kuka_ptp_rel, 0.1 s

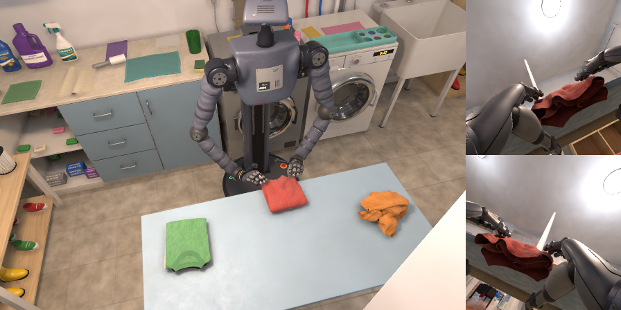R joints 4 27 -67 65 -135 -82 161, 405 -102 -22, 91 41 -9, 8 3 100, 96, tips 15 -11 123, 21 104 125, 4 105 125, -13 105 122, -28 103 103. L joints 10 19 -76 62 -130 -82 154, 407 28 -23, 90 -43 -9, -8 4 -100, 96, tips 15 11 123, 21 -103 125, 4 -104 126, -13 -105 121, -28 -102 104. Torso joints 731. Base. Camera 1254 -384 1237, -65 11 -75, 23 97 -6

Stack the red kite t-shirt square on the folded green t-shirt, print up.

R: PTP_REL {A1 0.39, A2 -0.14, A3 0.01, A4 -0.36, A5 0.11, A6 0.14, A7 0.25}
L: PTP_REL {A1 0.38, A2 -0.20, A3 0.06, A4 -0.47, A5 0.12, A6 0.10, A7 0.35}
L: GRIP(95.8)
